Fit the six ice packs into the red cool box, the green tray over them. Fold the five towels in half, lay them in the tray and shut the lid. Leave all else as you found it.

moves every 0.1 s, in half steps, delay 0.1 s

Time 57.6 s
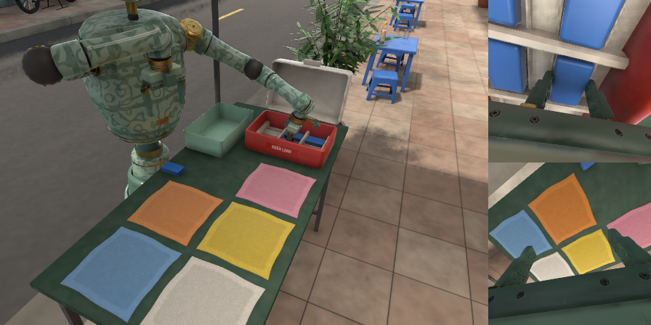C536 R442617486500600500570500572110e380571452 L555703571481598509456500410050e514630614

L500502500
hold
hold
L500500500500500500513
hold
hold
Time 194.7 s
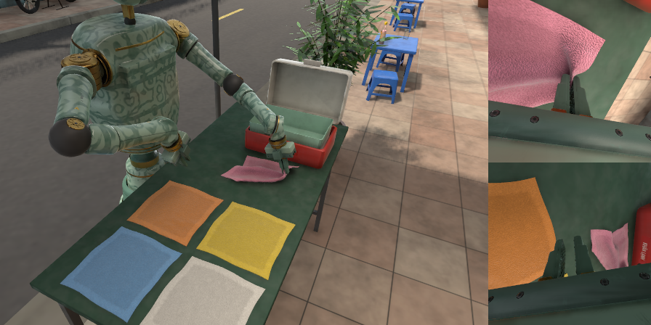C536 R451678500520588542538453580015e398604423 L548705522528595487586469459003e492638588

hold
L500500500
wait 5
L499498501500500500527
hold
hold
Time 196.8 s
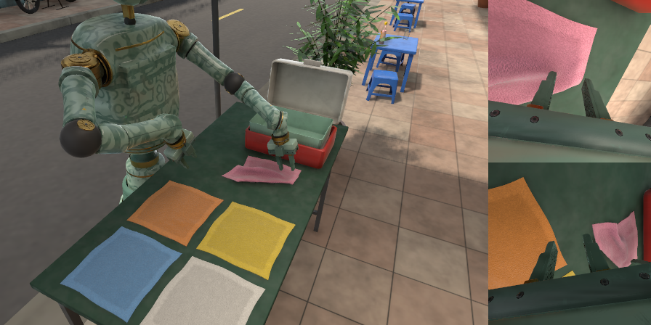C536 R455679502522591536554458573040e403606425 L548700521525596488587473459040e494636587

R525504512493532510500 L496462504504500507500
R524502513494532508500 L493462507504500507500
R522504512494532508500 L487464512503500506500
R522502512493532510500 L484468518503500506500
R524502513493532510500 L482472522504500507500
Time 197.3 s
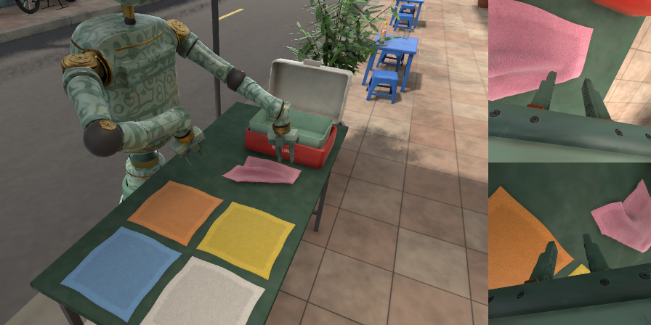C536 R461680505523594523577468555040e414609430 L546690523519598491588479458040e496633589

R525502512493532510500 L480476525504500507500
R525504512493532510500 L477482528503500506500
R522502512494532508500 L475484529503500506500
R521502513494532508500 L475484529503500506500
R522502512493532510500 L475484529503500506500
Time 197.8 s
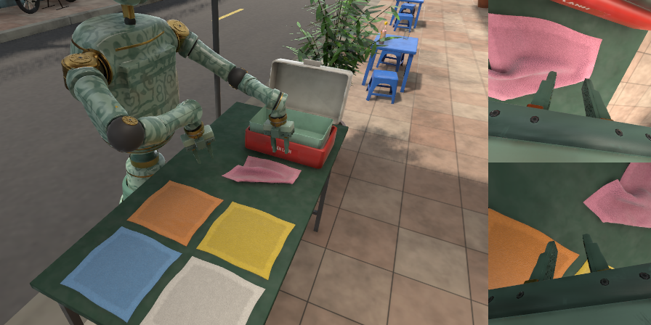C536 R468681508520597511592478531040e426610438 L540685530514599493589485457040e497634596

R522504512493532510500 L475484529503500506500
R522506512494532508500 L477484528503500506500
R521510513497532508500 L477484528503500506500
R522514512500534508500 L475484529503500506500
R522516512501534507500 L475484529503500506500
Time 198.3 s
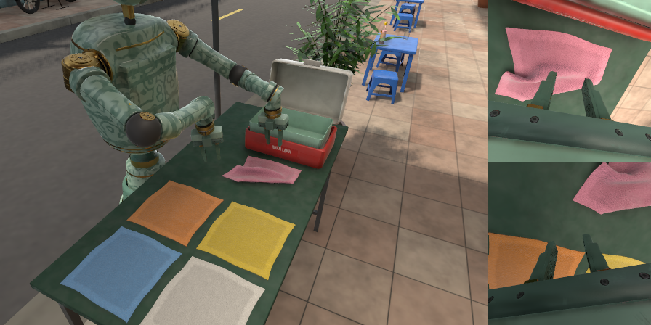C536 R474683511513599501599487503040e435612447 L534680538510599495590489457040e498634605

R522518512500532506500 L475484529503500506500
R522520512500532506500 L475484529503500506500
R522518512503534506500 L475484529503500506500
R521518513503534506500 L477484528503500506500
R519520512503532506500 L477484528503500506500
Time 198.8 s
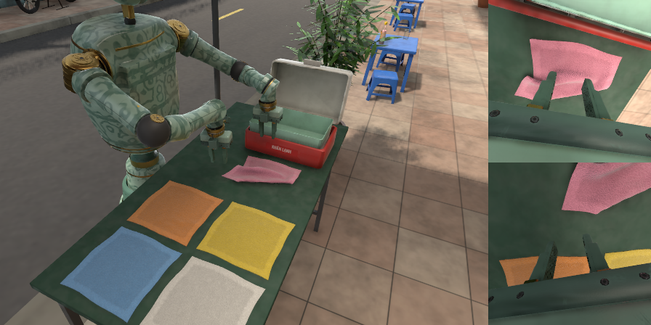C536 R480688514506600499596494471040e439617454 L528676546505600498590494457040e499632613

R519518512503530506500 L478484526503500506500
R518516510501528504500 L481486524
R517514509501524504500 L484488518503500503500
R513512507500520503500 L485490517503500503500
R510508505500516503500 L488492514501500504500
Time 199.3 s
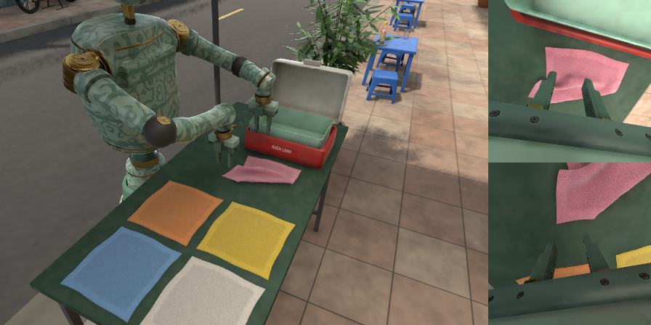C536 R485693517501600500585499448040e441622461 L523673552502600500590498457040e500629620

R507506504501512501500 L490494512
hold
R501500501
hold
hold
R506512506500506500500
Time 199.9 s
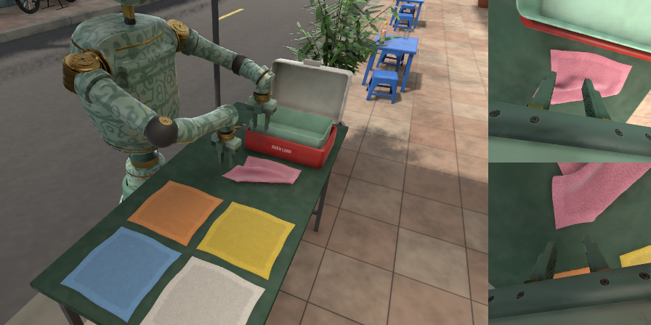C536 R487694517500600500582500442040e442623463 L521672554500600500590500457040e500628622

R511526512500510500500
R512534516500512500500
R512536516500512500500
R512536516500512500500
R511534514500512500500
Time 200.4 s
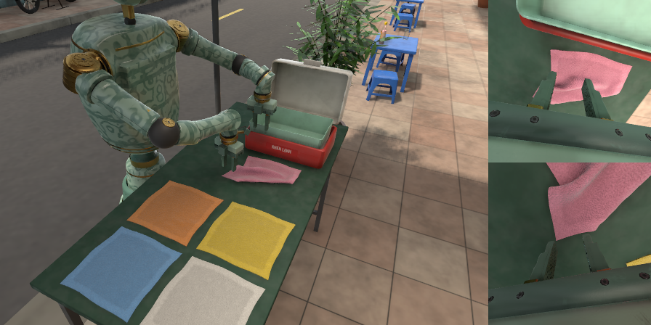C536 R489701520500600500576500436040e443627469 L521672554500600500590500457040e500628622

R508532509
R503530503
R501526501
R500522500
R500516500
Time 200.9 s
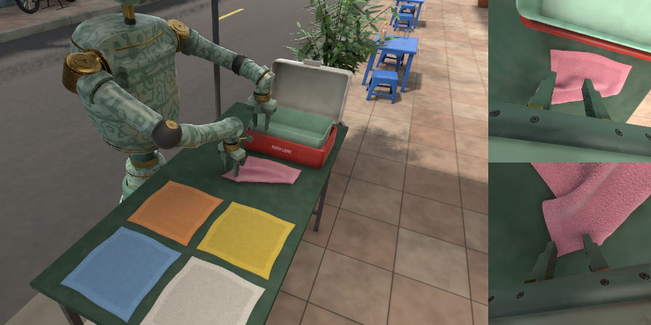C536 R491710522499600500573500432040e442632474 L521672554500600500590500457040e500628622

R500512500
R499506501500502500500
hold
hold
hold
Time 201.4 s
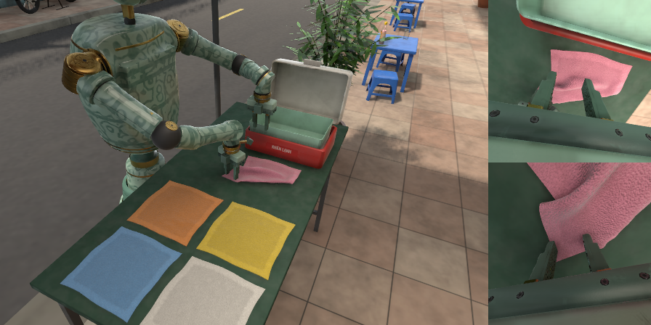C536 R491712522500600500572500431040e442633476 L521672554500600500590500457040e500628622

R499502501500500500497
hold
R497502500500500500497
hold
R499502501500500500497
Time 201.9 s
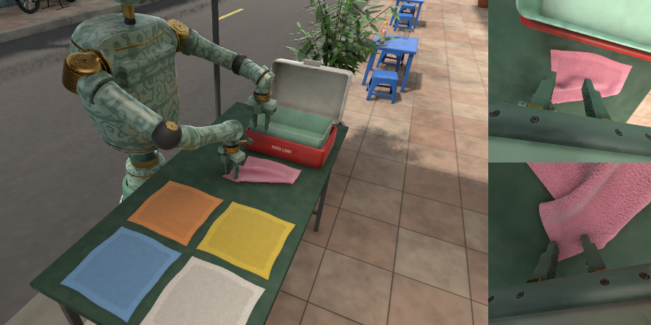C536 R491712522500600499573499431036e442633476 L521672554500600500590500457040e500628622

hold
R497502500501500501497
hold
R497502500500500500497
hold
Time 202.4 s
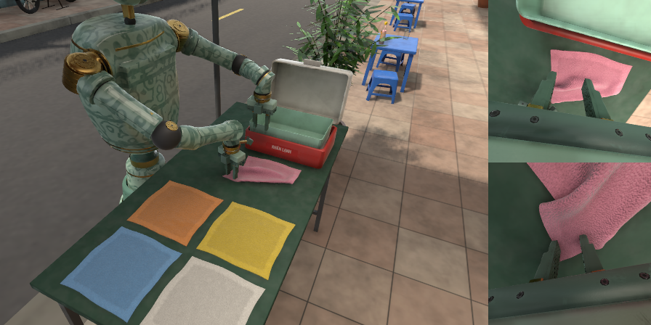C536 R491712522500600500573500431029e442633475 L521672554500600500590500457040e500628622

R499502501500500500497
hold
R497502500501500501497
hold
R497502500500500500497
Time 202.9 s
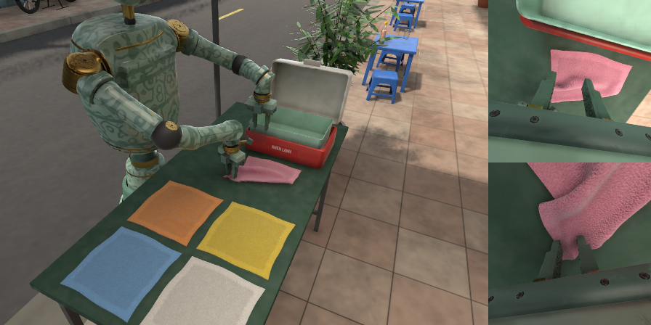C536 R491712522500600500573500431024e442633475 L521672554500600500590500457040e500628622

hold
R499502501500500500497
hold
R497502500501500501497
hold
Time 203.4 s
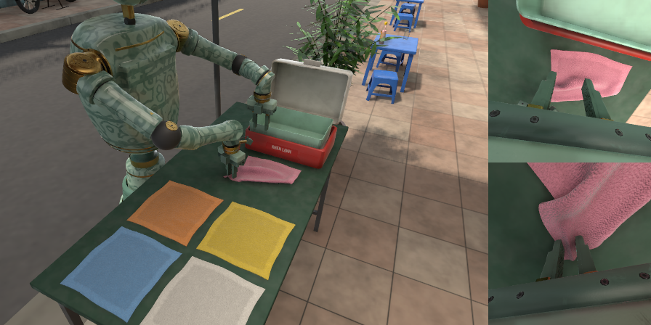C536 R491712522500600500573500431017e442633475 L521672554500600500590500457040e500628622

R497502500500500500497
hold
R499502501500500500497
hold
R497502500501500501497
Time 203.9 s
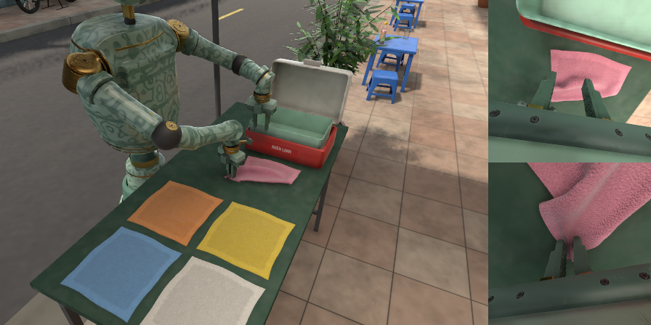C536 R491712522500600500573500431012e442633475 L521672554500600500590500457040e500628622

hold
R499502499500500500497
hold
hold
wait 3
R494486494500498500497
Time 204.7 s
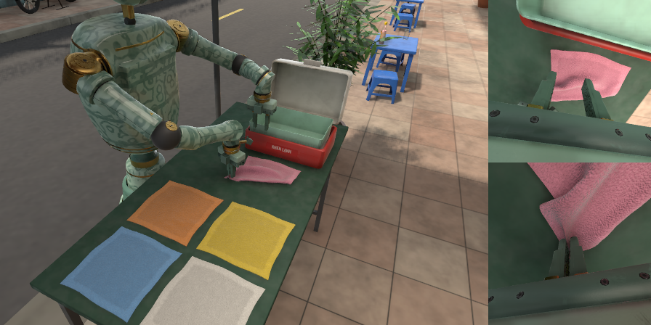C536 R491712522500600500573500432004e442633475 L521672554500600500590500457040e500628622

R489472488500494500500
R485470478500490500500
R482478470500488500500
R481486463499486501500
R478492460499484501500
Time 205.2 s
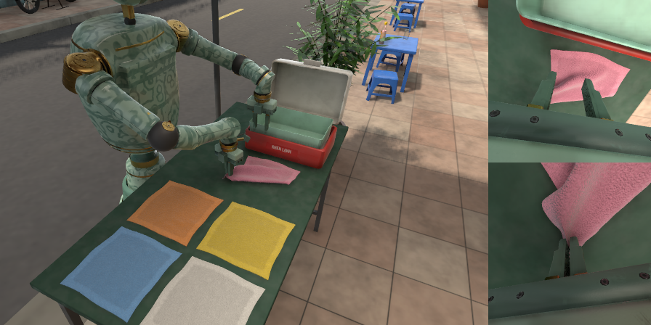C536 R489707518501600500577500436004e441630468 L521672554500600500590500457040e500628622

R478496460500484500500e478498460
R481498460500484500500
R481498463500486500500
R481496466500486500500
R485496470500488500500
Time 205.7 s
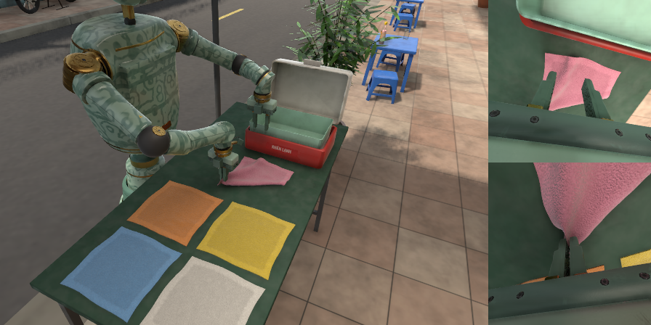C536 R483706507500600500585500448004e436628458 L521672554500600500590500457040e500628622

R487498474499490501500
R492500486
hold
hold
hold
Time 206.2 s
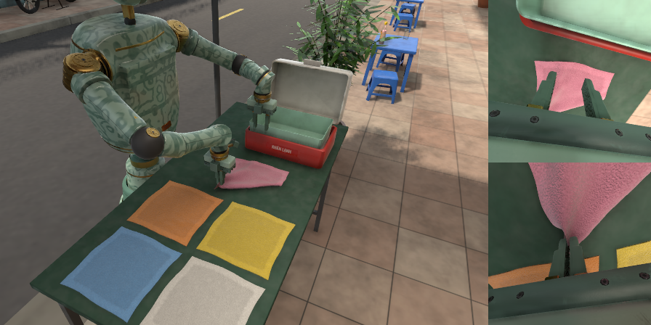C536 R481705502500600500589500454004e434627454 L521672554500600500590500457040e500628622

L489512497
L479528492500498500500
L471542489500496500500
R499498501501498499500 L468546486500496500500
L465550486500496500500
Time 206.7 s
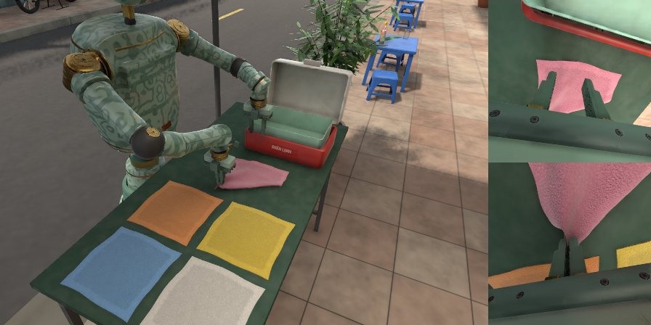C536 R481705502500600500589500454004e434627454 L516679552500600500591500459040e498631622

L462550486500496500500
L462550486500496500500
L465550486500494500500e476538489
L464552485
L465552486500496500500
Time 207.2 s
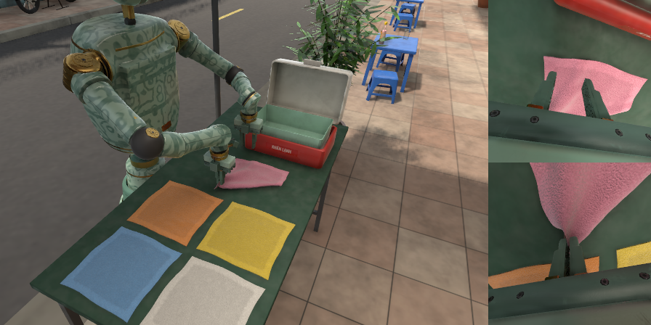C536 R481705502500600500589500454004e433627453 L507692548500600500593501463040e493640619

L469550488
L473550492499496499500
L483546494
L493542498
L497534500
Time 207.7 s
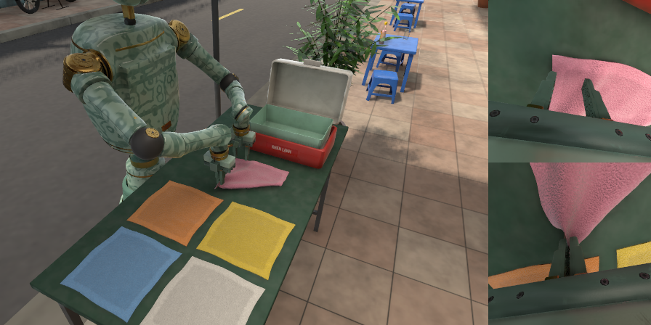C536 R481705502500600500589500454004e433627453 L501706545500600500594500465040e487648617

L500528500
L499522501
L499516501
L500508500
hold
